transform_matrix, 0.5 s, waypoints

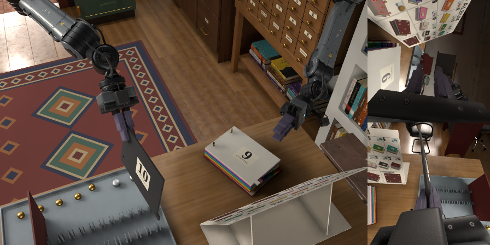R 608 -199 322, 72 26 -65, 49 -85 20, 9. L 496 243 178, 72 -68 -14, 8 -13 99, 27. Base. Camera 1271 -58 1081, -68 1 -73, 3 100 -2
right matrix: 0.497 0.488 0.718 0.608 0.458 -0.850 0.261 -0.199 0.737 0.199 -0.646 0.322; gripper: 0.009
left matrix: 0.693 0.076 0.717 0.496 0.720 -0.130 -0.682 0.243 0.041 0.989 -0.145 0.178; gripper: 0.027
base: 0.000 0.000 0.000

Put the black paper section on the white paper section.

right matrix: 0.181 0.673 0.717 0.594 0.815 -0.511 0.274 -0.114 0.551 0.534 -0.641 0.338; gripper: 0.000
left matrix: 0.617 0.405 0.675 0.563 0.779 -0.190 -0.598 0.178 -0.114 0.894 -0.433 0.256
